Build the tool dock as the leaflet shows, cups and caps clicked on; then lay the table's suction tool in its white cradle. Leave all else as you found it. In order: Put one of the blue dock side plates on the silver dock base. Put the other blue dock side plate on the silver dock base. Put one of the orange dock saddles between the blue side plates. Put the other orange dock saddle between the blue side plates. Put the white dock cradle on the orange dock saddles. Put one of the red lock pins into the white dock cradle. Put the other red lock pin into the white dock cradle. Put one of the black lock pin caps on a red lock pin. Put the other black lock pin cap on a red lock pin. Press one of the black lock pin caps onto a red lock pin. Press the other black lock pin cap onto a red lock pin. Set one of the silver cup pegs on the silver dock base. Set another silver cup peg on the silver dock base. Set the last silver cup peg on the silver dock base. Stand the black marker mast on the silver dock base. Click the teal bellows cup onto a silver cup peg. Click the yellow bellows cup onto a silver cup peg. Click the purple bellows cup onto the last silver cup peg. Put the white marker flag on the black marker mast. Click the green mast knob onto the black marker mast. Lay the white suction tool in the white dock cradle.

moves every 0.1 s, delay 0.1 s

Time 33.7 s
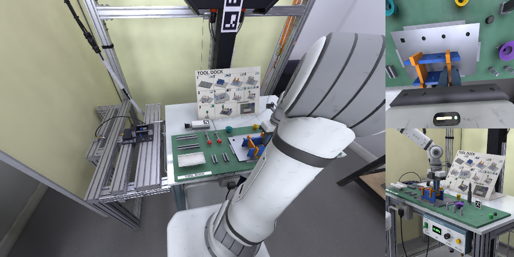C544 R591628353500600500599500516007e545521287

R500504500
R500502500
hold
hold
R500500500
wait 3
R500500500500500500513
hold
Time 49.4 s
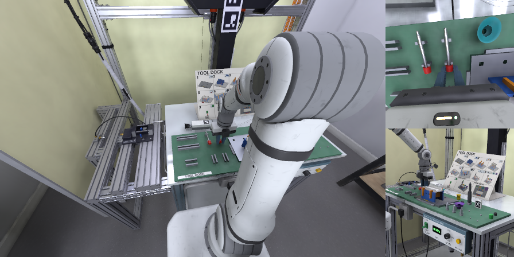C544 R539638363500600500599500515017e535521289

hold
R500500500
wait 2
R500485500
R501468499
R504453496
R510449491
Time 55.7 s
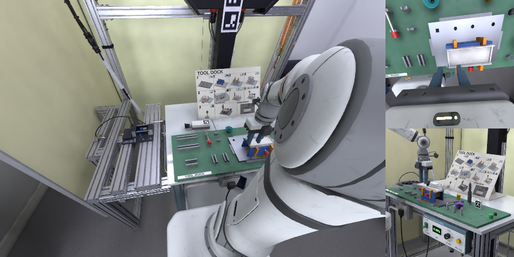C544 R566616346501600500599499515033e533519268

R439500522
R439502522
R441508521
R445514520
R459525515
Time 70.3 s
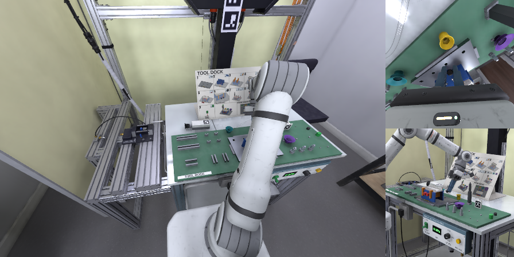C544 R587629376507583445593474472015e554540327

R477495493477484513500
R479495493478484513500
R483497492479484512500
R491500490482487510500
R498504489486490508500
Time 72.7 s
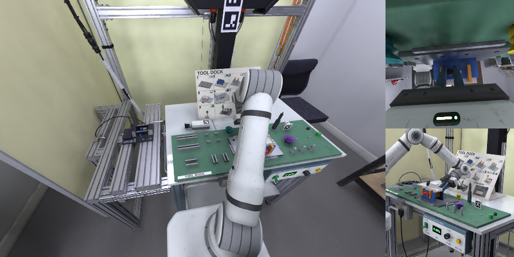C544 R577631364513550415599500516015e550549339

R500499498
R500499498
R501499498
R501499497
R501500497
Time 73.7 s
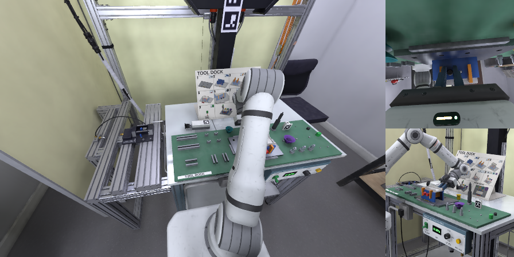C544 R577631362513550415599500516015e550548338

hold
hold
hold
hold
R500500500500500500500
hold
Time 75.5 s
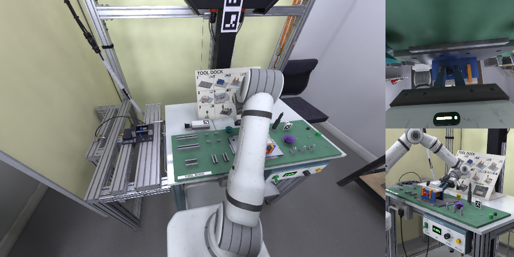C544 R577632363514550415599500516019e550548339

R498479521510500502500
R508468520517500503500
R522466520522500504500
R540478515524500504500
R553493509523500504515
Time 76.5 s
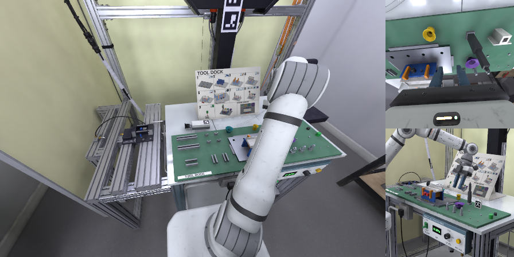C544 R611620377506592461599501516034e563539323

R561502507522500503500
R562502507521499503500
R562502507521499503500
R561502508522500503500
R561501508522500503500
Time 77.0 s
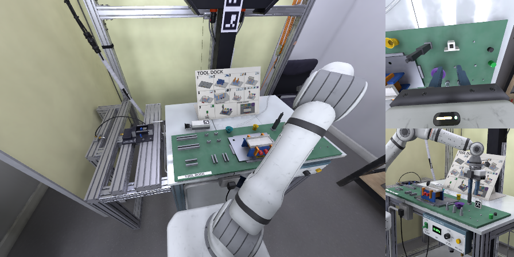C544 R643621381500600498599501516034e579543317

R560504509522500504500
R556509510523500504500
R541518511522500503500
R523524512518500502500
R509522511512500502500
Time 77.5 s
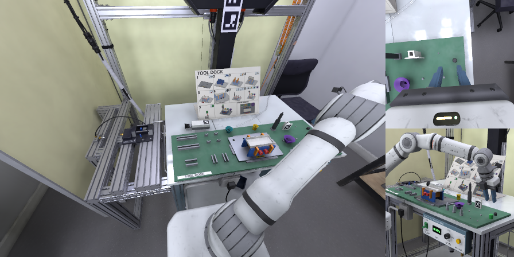C544 R672624385494593537599500516034e598555313

R503517507507500502500
R500510504505500501500
R498506503
hold
hold
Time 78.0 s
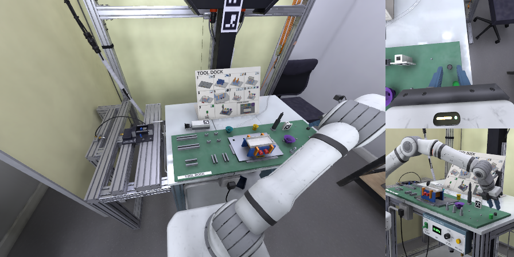C544 R675631389492587549599500516034e602559313

hold
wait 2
R500509503
R499516507
R498518509
R498513507
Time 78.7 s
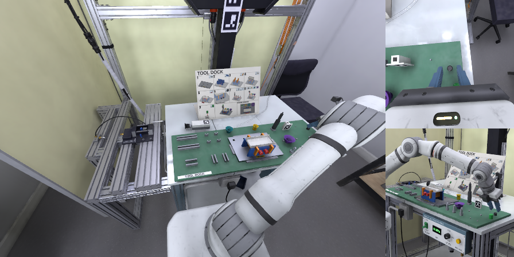C544 R674635390492587549599500516034e602560314

R499508504
hold
hold
R500499499501500500466
hold
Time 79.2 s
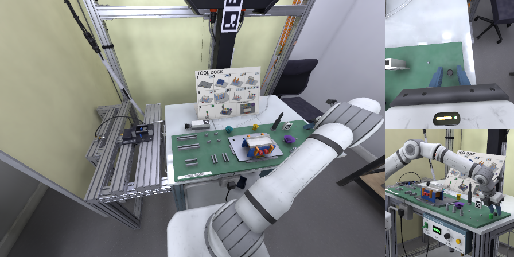C544 R674639392492587549599500516034e603562315

hold
hold
hold
hold
hold
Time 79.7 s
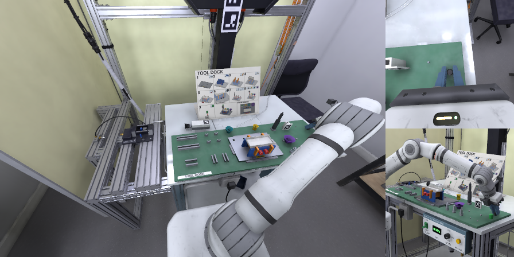C544 R674639392492586550599500516015e603562315

hold
R501484499496500499500
R501466498492500499500
R499450497487500498500
R497444496482500497500
R484445494478500496500
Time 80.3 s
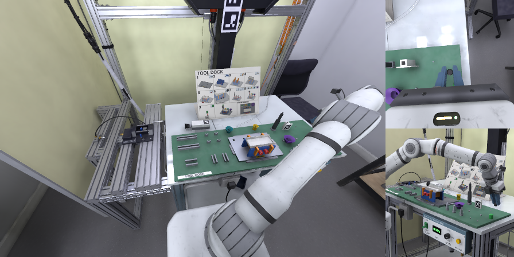C544 R674624391494592538599500516015e601561316

R468453491476501496500
R451469490476500496500
R441486490477500496500
R435496490479500497500
R434499490480500497500
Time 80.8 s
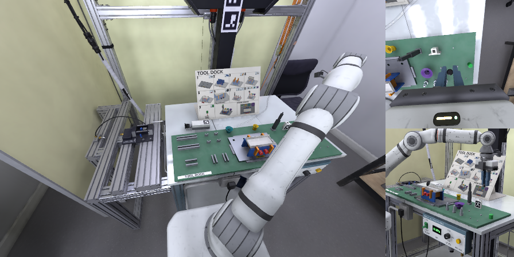C544 R652607387501600498599500516015e588553322

R435499490480500498500
R435499490480500498500
R434499490480500498500
R433499490480500497500
R434498491480500497500
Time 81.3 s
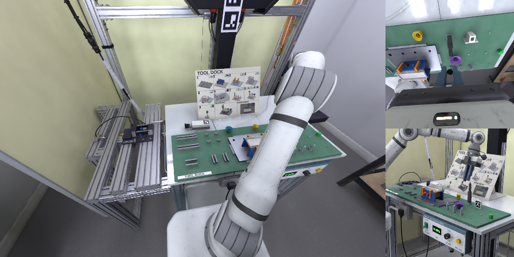C544 R618606382506593463599500516015e568542324

R435499491480500498500
R436504490478500498500
R441512488477500497500
R458531486477500497500
R478547483477500497500
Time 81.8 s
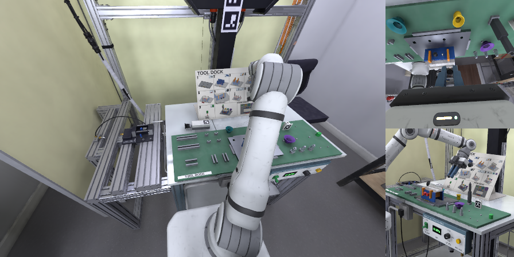C544 R586608377512572432599500516015e553541330

R492550485480500498500
R498542488486500498500
R501527489492500499500
R502516490
R501508492
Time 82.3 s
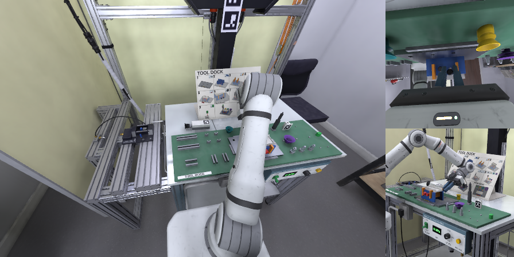C544 R583629370513550415599501516015e553552342

R500504494500500500500
hold
hold
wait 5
R501501497
R501502494
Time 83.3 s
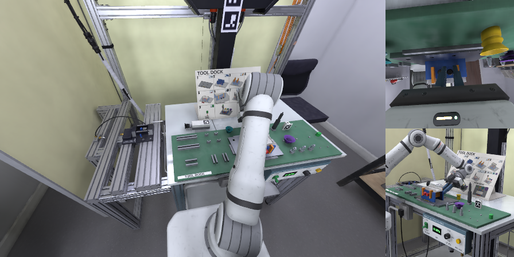C544 R583631368513550415599501516015e553552342

R501501493
R501500494501500500500
R501499495
R501499496
R501499497
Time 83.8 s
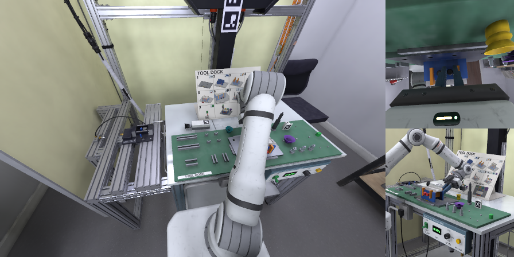C544 R583631365513551415599501516015e553550340

hold
R500499498
R500499498
R500499497
R500500497
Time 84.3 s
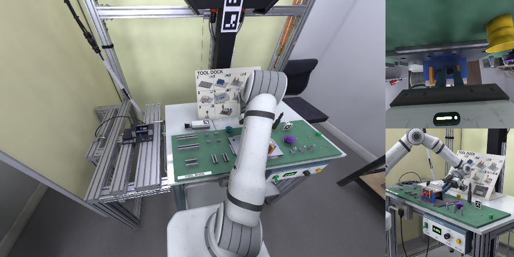C544 R584631364514551415599501516015e553549339

R501500497
R501500498
R500501499
R500502500
R500502500
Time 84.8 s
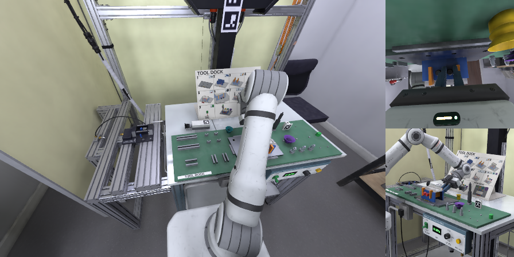C544 R584631363513551415599501516015e553549339

hold
hold
hold
hold
R500500500500500500500
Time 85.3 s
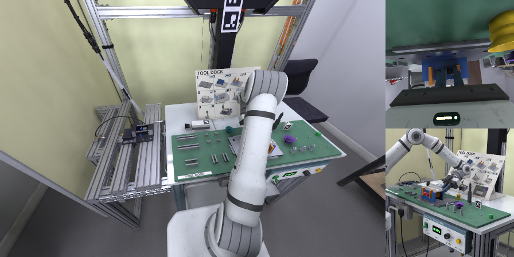C544 R584631363513551415599501516015e554549339

hold
hold
hold
R500500500500500500510
R500500500500500500504
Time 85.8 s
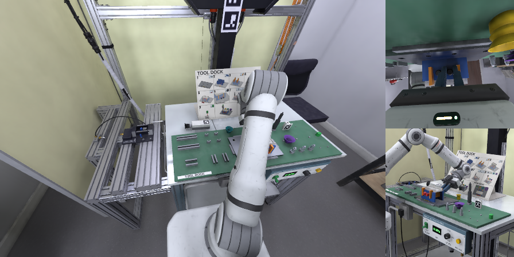C544 R584631363513550415599501516015e553549339

hold
hold
hold
hold
hold
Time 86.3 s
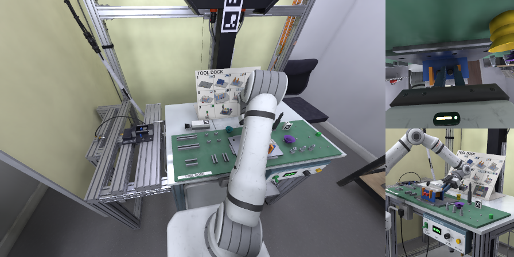C544 R584631363513550415599501516018e554549339

hold
R500503505
R499505511501499501500
R499497514503495504500
R500484513505489507500
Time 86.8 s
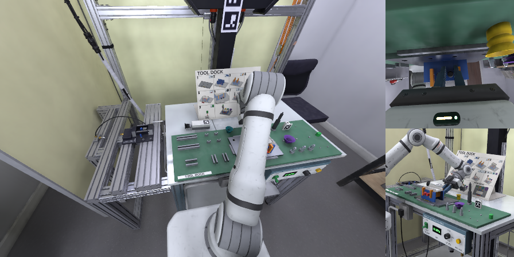C544 R583632366514551415599502517019e553550340

R500470509508483510500
R501464506510479514500
R502461505511477515500
R501461504511476515540
R500465500511476516540
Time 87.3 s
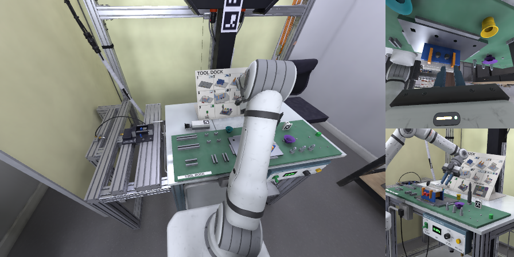C544 R584615371527569433585517551019e548539329

R500471493511477516540
R500479485511477515540
R498486478511477515540
R497493471511476516540
R497499466511476516540
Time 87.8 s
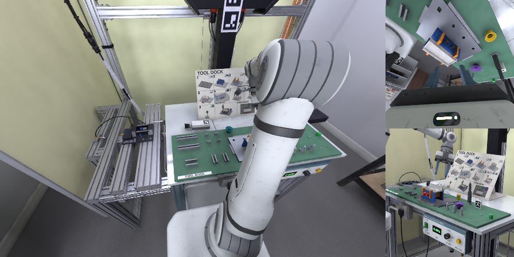C544 R583603364528588461549522584052e543525304

R496507468511477515540
R496515474511477515540
R496525485511477516535
R496532494511477515500
R497532500509481513500
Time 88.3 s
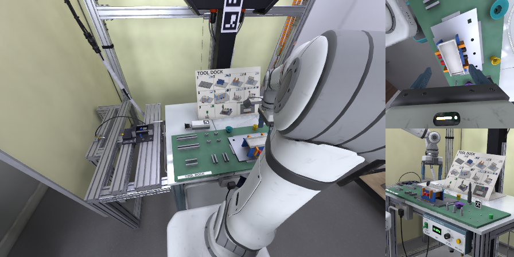C544 R581611351511599490504510599097e538519279

R498527501507485510500
R499520501504491506500
R499514500
R499508500500499500500
R500505500
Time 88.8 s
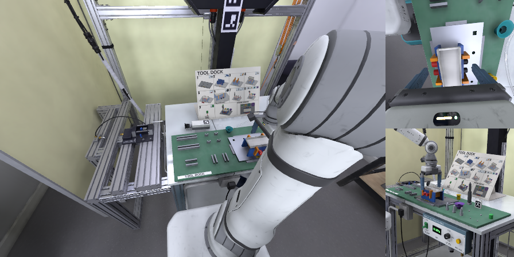C544 R581623351500600500484500599110e539519280

R500503500
R500501500
hold
hold
hold
R497508500
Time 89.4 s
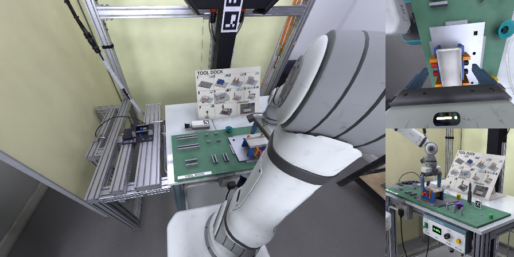C544 R580624351500600500484500599110e540520280

R495515499501500500500
R496517499
R498513500500500500475
R499507501
hold
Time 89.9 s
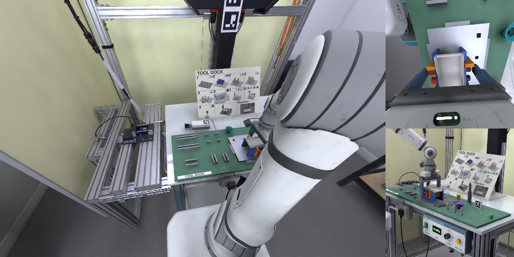C544 R579630351500600500484500599109e541520282

hold
hold
R500500501
hold
hold
hold
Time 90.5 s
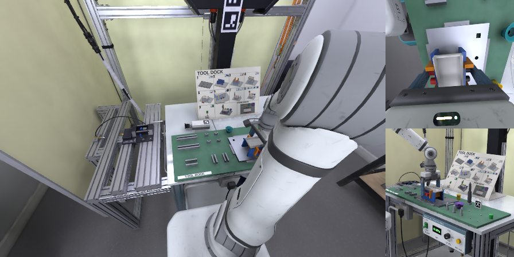C544 R579631351500600500484500599098e541520283

hold
hold
R500500500500500500512
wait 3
R504500500
R512500501
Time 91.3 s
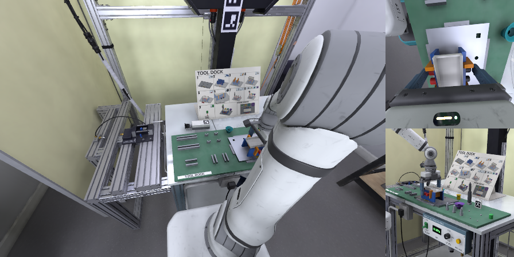C544 R579631351500600500484500599110e541520283

R517499502
R516499502
R511500501500500500475
R505500501
R501500502
